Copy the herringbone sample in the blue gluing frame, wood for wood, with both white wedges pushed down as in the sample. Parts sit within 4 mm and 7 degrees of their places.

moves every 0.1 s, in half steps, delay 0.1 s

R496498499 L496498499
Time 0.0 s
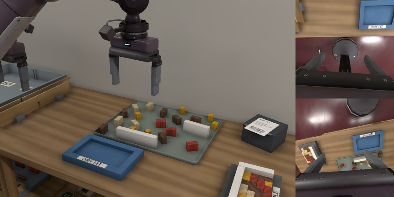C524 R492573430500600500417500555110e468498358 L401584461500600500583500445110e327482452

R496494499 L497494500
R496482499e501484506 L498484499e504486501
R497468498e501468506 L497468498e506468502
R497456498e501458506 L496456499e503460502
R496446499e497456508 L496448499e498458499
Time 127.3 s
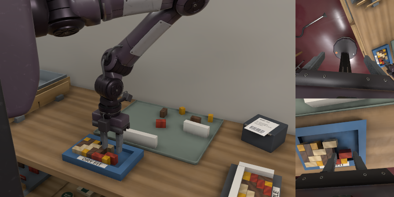C524 R473638462500600500586500449045e524515444 L356556452500600499585500552110e333454381

R557492600500560500500e500514503
R559500606500564500500e498522516
R561500605500562500500
R559498601501562498500
R557496602501562498500
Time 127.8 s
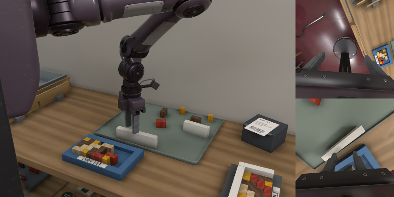C524 R488635490500600499545500411045e524518445 L356557452500600499585500552110e333454381

R559496604501562498500
R559498604501562498500
R559498604500562500500
R559500601500560500500
R557504597501548498500
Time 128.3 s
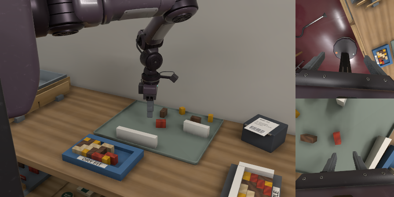C524 R504635520499600499486499401045e518524459 L356556452500600500585500552110e333454381

R553508589501530498500
R542510573501514498500
R534512554502504497500e434534563
R523508533e449524544
hold
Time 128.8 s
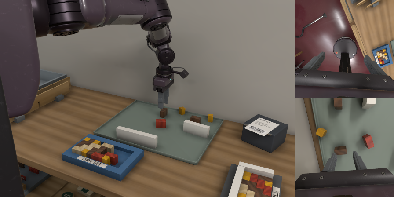C524 R517638543499600499460499409045e501533478 L356556452500600500585500552110e333454381

hold
hold
hold
hold
hold
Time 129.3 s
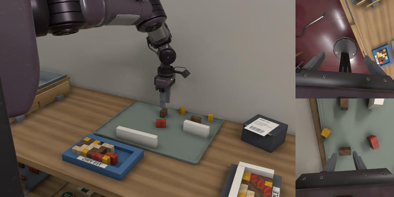C524 R518638545500600500460500408045e499534480 L356556452500600500585500552110e333454381

R496496495
hold
hold
hold
hold
